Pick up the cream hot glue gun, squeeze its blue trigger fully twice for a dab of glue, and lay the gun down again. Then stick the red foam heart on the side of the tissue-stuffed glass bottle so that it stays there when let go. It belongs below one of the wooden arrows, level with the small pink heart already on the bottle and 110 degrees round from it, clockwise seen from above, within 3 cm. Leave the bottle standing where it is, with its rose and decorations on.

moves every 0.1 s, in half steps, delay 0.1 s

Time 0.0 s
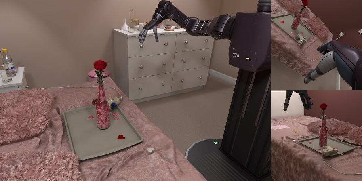C524 R517548526500600500410500457081t513490603i518589604m503590605r489590602l476588586e590534565

R500500497
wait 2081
Ri501500500r500491501l500498501
Rm501500500r500464495l502480506
Ri502500500m502500500r502447473l505455497
Rr502457456l506449473
Rl503468461
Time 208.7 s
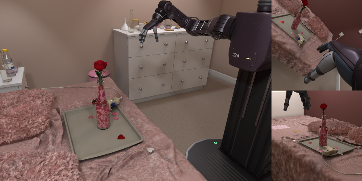C524 R517548526500600500410500457081t513490603i519589604m505590605r490542587l479553589e590534565

Rl502490471
Rl500500486
Rr500501496l501501495
hold
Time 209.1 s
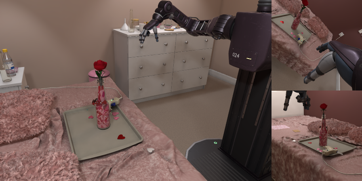C524 R517548526500600500410500457081t513489603i520589604m505590605r491533559l482532552e590534565

R500502497
R500504497497498497500r500500499
R500510497495496496500e497512497
R498514496493494497500e495516496
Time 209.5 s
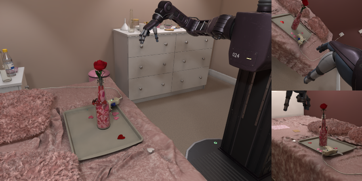C524 R517548526501600499410500456081t513489603i520589604m505590605r491534556l482533550e590535564

R495518493491492495500e497516497
R495522491488492493500e495522496
R494526488485490493500e492526494
R493530484482488493500e489530491
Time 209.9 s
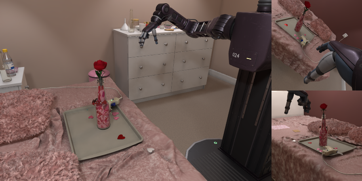C524 R516552525505600492413500451081t513489603i520589604m505590605r491534556l482533550e588539563

R492532481482486493500e489530491
R490534477479484494500e482532488
R487534472477482494500e480534487
R484536466475480496500e475534483
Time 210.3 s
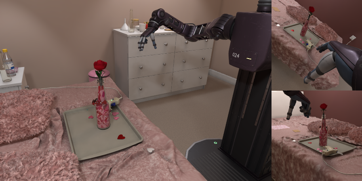C524 R515559521511597479418497443081t513489603i520589604m505590605r491534556l482533550e585545561

R483536461475478496500e472536480
R481536454474478497500e468538476
R479534447471476497500e466536475
R478532441472474500500e459532472
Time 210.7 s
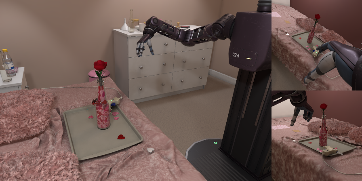C524 R511566512518592465427488432081t513489603i520589604m505590605r491534556l482533550e579552557

R475528436470474502500e455528469
R473524432472474503500e451526465
R471520428473476504500e448522463
R471514425474476507500e446518459
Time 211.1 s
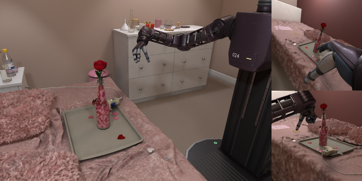C524 R506571499525584451441474424081t513489603i520589604m505590605r491534556l482533550e569557550

R468508425475476508500e444508458
R466504424478478511500e441500458
R465500426482480513500e441494458
R465494428483482515500e441486458
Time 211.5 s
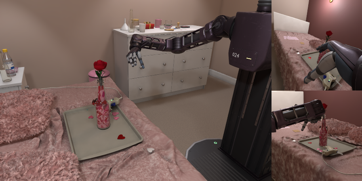C524 R500572484529577443456458421081t513489603i520589604m505590605r491534556l482533550e558557542

R463490434487482516500e444478458
R462488439491484518500e447470460
R463486444494486521500e449464461
R466486450500486523500e450458463
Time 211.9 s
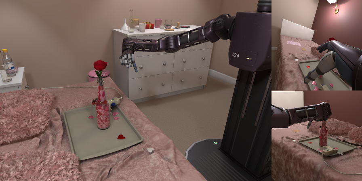C524 R492571471528575440471447420081t513489603i520589604m505590605r491534556l482533550e546552533

R471490456507484526500e459458465
R476496463512484530500e461456469
R479500468516482531500e465452470
R482502478519482531500e467452471
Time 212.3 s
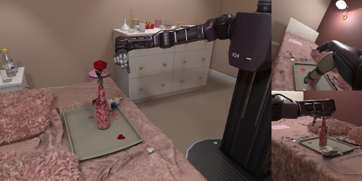C524 R486569463520582446490447416081t513489603i520589604m505590605r491534556l482533550e538543526

R483500486521480532500e473450473
R481498495523480532500e477452474
R480494502523482532500e485452480
R480492509523484529500e488454483
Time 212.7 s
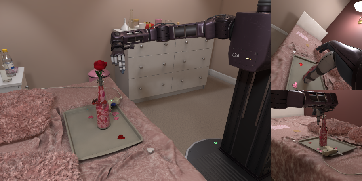C524 R481570461508592461512460409081t513489603i520589604m505590605r491534556l482533550e534534521

R479488516521486528500e490454487
R477484522520488526500e493458489
R477482522518490525500
R478480524518490522500
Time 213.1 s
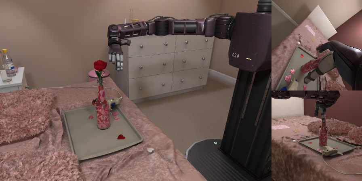C524 R476568465493596474527476407081t513489603i520589604m505590605r491534556l482533550e532525519

R483480525518492519500
R484478526516492518500
R486482524513494516500
R488484518511496512500e502452491
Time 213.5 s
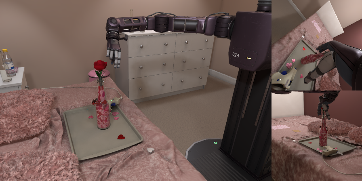C524 R472564471481597484534491407081t513489603i520589604m505590605r491534556l482533550e532522518

R492486514508498509500
R494486513507498508500
R498492509
hold
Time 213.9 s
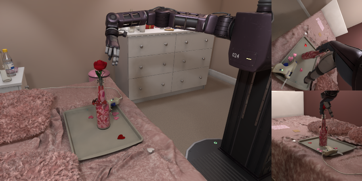C524 R470562474476596488537498407081t513489603i520589604m505590605r491534556l482533550e532516517

hold
hold
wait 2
R506498499
R507498498
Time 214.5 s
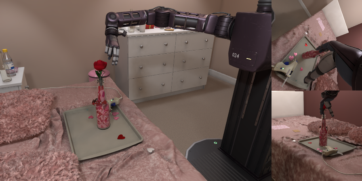C524 R469562474476596488537498407081t513489603i520589604m505590605r491534556l482533550e532516517

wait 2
R501498498
hold
R501500498
R503510500e502508501
R503522500e502522501
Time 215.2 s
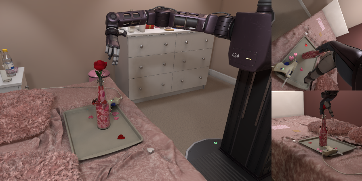C524 R470562474476596488537498407081t513489603i520589604m505590605r491534556l482533550e532516518

R503536500e502536501
R501548498e500546500
R501544498e500542500
R503534500e502534501
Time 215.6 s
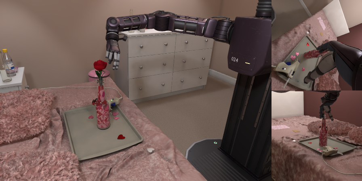C524 R470570474476596488537498407081t513489603i520589604m505590605r491534556l482533550e532524518

R503532500e502534501
R503530500e502534501
R503530500e500532500
R503532500e501532498
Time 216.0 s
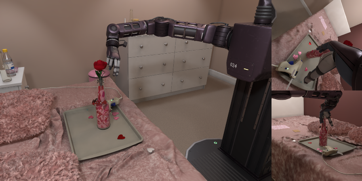C524 R470577474476596488537498407081t513489603i520589604m505590605r491534556l482533550e532530518

R501538498e501542498
R501540498e500544500
R501532498e500536500
R503524500e502526501
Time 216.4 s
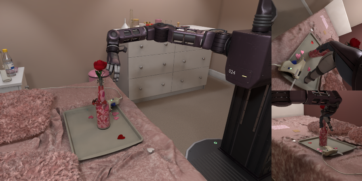C524 R470584474476596488537498407081t513489603i520589604m505590605r491534556l482533550e532538518

R504526498e502528501
R503532500e500534500
R503534500e500536500
R501534498e501538498
